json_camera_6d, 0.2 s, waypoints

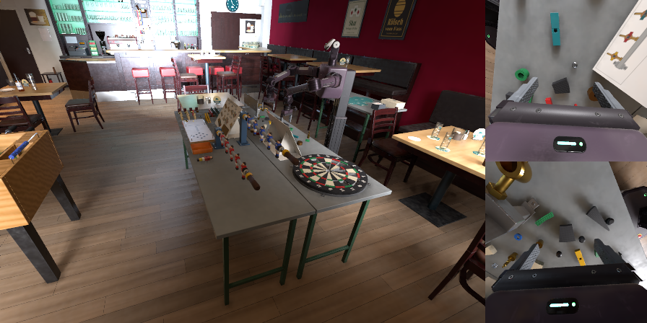R 279 -583 2503, -3 87 50, 98 12 -17, 110. L 401 -367 2133, -3 87 50, -77 30 -57, 110. Base. Camera 852, 2 -87 -50
{"right": {"position": [0.279, -0.583, 2.503], "rotation": [0.207, -0.481, 0.852, 0.978, 0.125, -0.167], "gripper": 0.110}, "left": {"position": [0.401, -0.367, 2.133], "rotation": [0.643, 0.393, -0.657, -0.765, 0.302, -0.568], "gripper": 0.110}, "base": [0.000, 0.000, 0.000]}

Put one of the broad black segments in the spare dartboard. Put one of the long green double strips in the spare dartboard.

{"right": {"position": [0.279, -0.577, 2.507], "rotation": [0.207, -0.481, 0.852, 0.978, 0.125, -0.167], "gripper": 0.070}, "left": {"position": [0.402, -0.379, 2.155], "rotation": [0.602, 0.409, -0.686, -0.798, 0.283, -0.533], "gripper": 0.070}, "base": [0.000, 0.000, 0.000]}
